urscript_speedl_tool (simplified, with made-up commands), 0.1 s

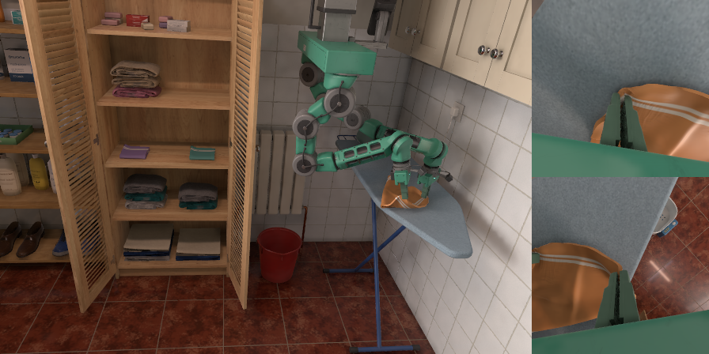R 619 759 1396, 27 95 -13, -42 0 -91, 2. L 766 823 1540, 8 100 6, -72 10 -69, 4. Base. Camera 1705, 3 44 90, 100 -6 0

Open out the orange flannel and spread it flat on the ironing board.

right: speedl(in_tool([0.016, -0.007, -0.026, 0.00, 0.00, 0.00]), a=5)
right: rq_move(255)
left: speedl(in_tool([-0.012, -0.018, -0.042, -0.07, 0.16, -0.11]), a=5)
left: rq_move(255)
set_base([0.000, 0.000, 0.00])
